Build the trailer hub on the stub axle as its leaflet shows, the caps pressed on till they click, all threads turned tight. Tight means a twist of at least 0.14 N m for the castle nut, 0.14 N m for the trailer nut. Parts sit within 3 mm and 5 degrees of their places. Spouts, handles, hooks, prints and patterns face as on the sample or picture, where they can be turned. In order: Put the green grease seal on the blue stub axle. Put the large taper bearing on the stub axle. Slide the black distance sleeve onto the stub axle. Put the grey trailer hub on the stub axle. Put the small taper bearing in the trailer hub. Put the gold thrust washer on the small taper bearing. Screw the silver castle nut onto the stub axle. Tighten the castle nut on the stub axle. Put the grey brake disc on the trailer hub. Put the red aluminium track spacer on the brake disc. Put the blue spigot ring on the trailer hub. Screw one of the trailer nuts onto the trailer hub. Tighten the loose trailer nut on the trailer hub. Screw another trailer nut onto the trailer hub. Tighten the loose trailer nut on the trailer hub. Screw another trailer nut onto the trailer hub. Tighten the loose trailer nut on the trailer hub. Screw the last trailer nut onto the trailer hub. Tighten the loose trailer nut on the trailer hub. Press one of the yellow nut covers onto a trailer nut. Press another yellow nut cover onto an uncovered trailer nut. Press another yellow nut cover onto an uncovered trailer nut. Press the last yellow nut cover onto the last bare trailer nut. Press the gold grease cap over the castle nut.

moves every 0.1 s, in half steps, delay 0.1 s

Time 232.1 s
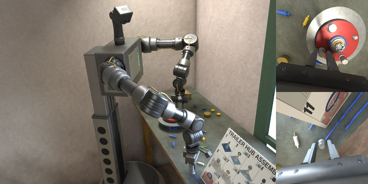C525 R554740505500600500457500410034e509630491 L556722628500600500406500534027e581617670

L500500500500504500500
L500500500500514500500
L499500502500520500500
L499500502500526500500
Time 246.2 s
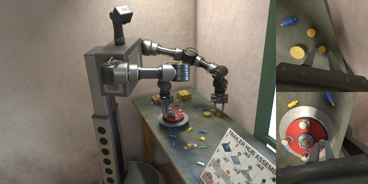C525 R531722620500600500413500450017e549627568 L625736640500600500594500467039e580641674

R499500502500624500500
R499500502500624500500e500510497
R499500502500626500500e502486504
R499500502500618500500
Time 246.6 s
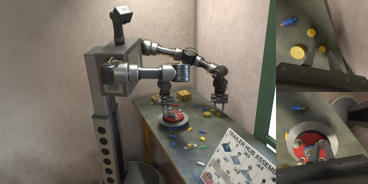C525 R530722620500600500406500535017e549628568 L625736640500600500594500467039e580641674

R499500502500576500500
hold
R500500500
hold
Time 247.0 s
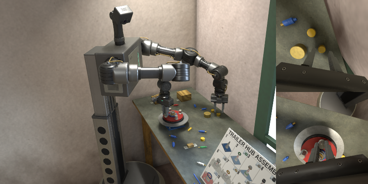C525 R530722620500600500431500572017e549627569 L625736640500600500594500467039e580641674

hold
R500500500500500500510
R500500500500490500500
R500500500500450500500e501486506
R500500500500406500500
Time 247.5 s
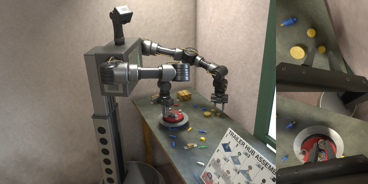C525 R530722620500600500427500568027e549627569 L625736641500600500594500467039e580641674

R500500500500382500500
R499500502499378502500
R500500500499378502500e499476512
R500500500500378500500
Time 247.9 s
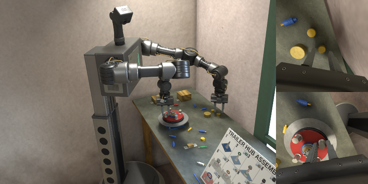C525 R530722620500600500400500493027e549624570 L625736641500600500594500467039e580641674

R500500500500378500500
R500500500500380500500e500502497 Le502502501
R500498500500378500500
R498500499502378501500
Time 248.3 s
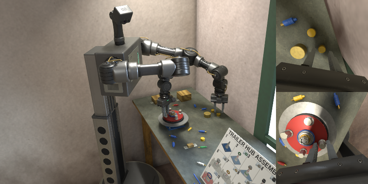C525 R531722620500600500440500420027e549621572 L625736641500600500594500467039e580641674

R500500500500378500500e501500498 Le500500500
R500500500500378500500e500512493 Le500500500
R500500500500378500500
R500500500500378500500
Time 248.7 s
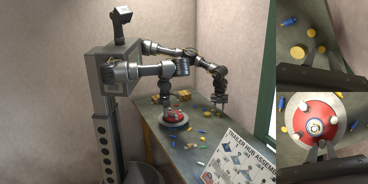C525 R531722620500600500523500403027e549622571 L625736641500600500594500467039e580641674

R500500500500378500500e500500500 Le500500500
R500500500500378500500e501508496 Le499500502
R498500499500378500500
R500498500500378500500
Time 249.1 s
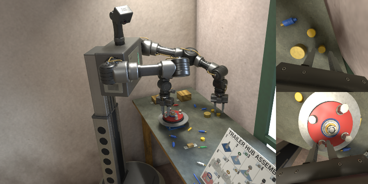C525 R531722620500600500589500455027e549622571 L625736641500600500594500467039e580641674

R500498500500378500500e500504497 Le500498500
R499500502499378502500
R498502499499378502500
R500500500502378501500e502490501
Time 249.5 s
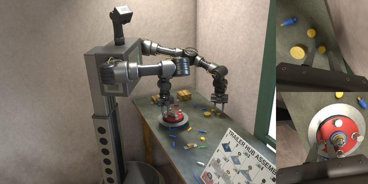C525 R530722620500600499592500539027e549622572 L625736641500600500594500467039e580641674

R500500500502378501500e500510490 Le500500500
R500498500500386500500
R500500500500426500500
R500500500500468500483
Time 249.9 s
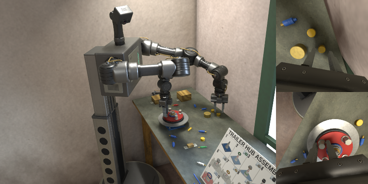C525 R531722620500600500534500594027e549621571 L625736640500600500594500467039e580641674

hold
R498500499500510500500
R498500499500550500500
R500500500500594500500
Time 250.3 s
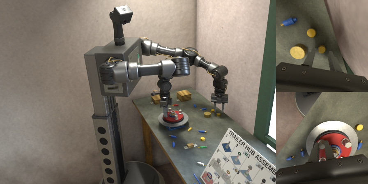C525 R531722620500600500534500594017e549621572 L625736641500600500594500467039e580641674

R500500500500618500500
R500500500500622500500
R500500500500624500500
R500500500500624500500
